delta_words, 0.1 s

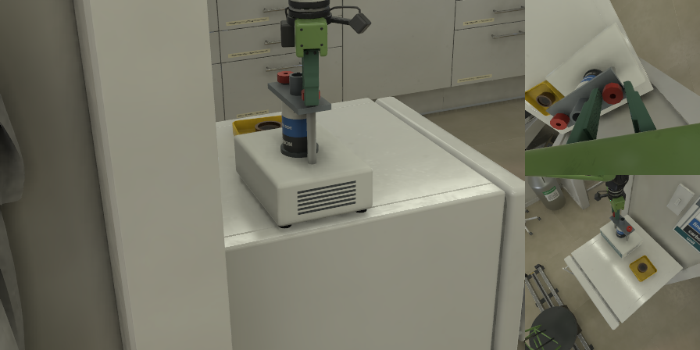R 59 434 1226, 0 100 0, 0 0 -100, 37. Base. Camera 627, -2 42 91, 100 4 0

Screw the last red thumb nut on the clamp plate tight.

R right 0 ccw 21 B500500500
